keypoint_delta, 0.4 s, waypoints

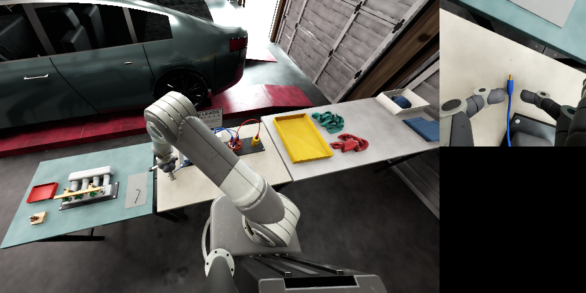R -321 880 364, -16 99 -3, -53 -6 84, 25, tips 0 -25 157, 30 124 157, 0 23 160, -30 125 157. Base. Camera 1653, 0 84 54, 100 0 0

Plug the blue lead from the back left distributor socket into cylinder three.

R500539499498500505503500498t500500500i500500500m500501500r500500500 B500500500
